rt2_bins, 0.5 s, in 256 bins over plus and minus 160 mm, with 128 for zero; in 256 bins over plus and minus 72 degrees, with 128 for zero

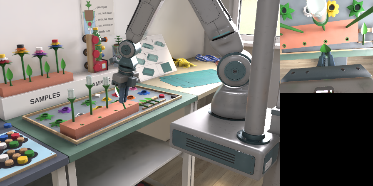R 478 130 887, 20 1 -98, 5 -100 0, 7. Base. Camera -346 907 1267, 65 -70 -30, -73 -68 -1

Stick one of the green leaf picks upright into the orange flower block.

0 130 198 130 129 101 128 242 128 128 128
